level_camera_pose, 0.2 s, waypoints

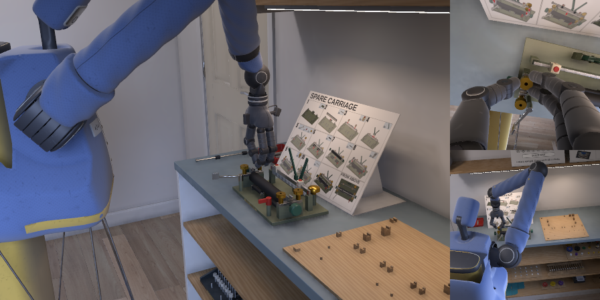R 83 502 1480, 0 100 1, 49 1 -87, 14, tips 0 -20 176, 15 16 178, -15 16 178. Base. Camera 597, -1 30 95, 100 5 0
R521626620500600501549501413014t500500500i500500500m500500500 B500500500

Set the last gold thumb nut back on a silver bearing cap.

R521626620500600501470501405001t500507497i500497499m500495498 B500501500
